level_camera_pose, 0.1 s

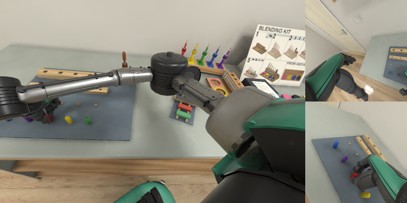R -312 382 219, -3 100 -2, -51 0 86, 5, tips 15 36 124, 24 56 126, 6 56 126, -10 40 63, -21 40 56. L -452 -77 97, 0 100 0, 76 0 -65, 96, tips 15 12 123, 21 -106 124, 4 -106 125, -13 -107 122, -28 -104 102. Base. Head -32 39. Camera 1212, 9 76 65, 99 -12 0
R422595305497600498449500586005t500500500i500500500m500500500r500500500l500500500 L387481274500600500576500435096t500500500i500500500m500500500r500500500l500500500 B500500500 E500500

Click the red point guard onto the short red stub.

R422595305497600498449500586000t501510497i498494498m500495498r500500497l500500498
